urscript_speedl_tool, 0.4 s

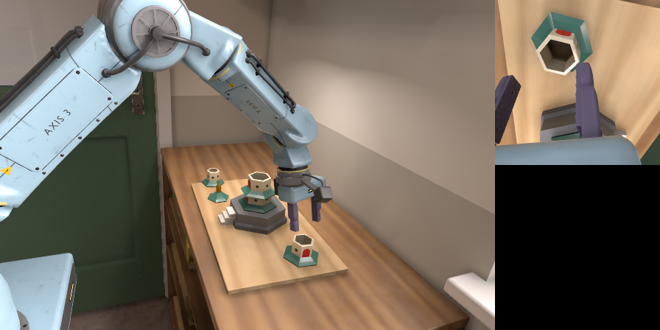R 121 367 577, 14 97 -19, -78 -1 -63, 57. Camera 464, 2 39 92, 100 -6 0

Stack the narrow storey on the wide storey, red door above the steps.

speedl(in_tool([0.051, 0.011, 0.042, 0.03, -0.02, -0.15]), a=5)
rq_move(53)
